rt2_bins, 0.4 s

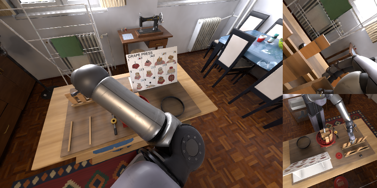R 660 -152 141, 8 -16 -98, 87 -47 14, 18, tips 12 24 104, 20 55 105, 6 54 105, -8 34 56. Base. Head -46 53. Camera 103 -54 684, 42 -43 -80, -72 -70 0

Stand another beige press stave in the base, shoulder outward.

0 128 128 128 129 127 130 226 128 131 128 128 124 128 127 124 128 128 128 128 128 128 128 128 128
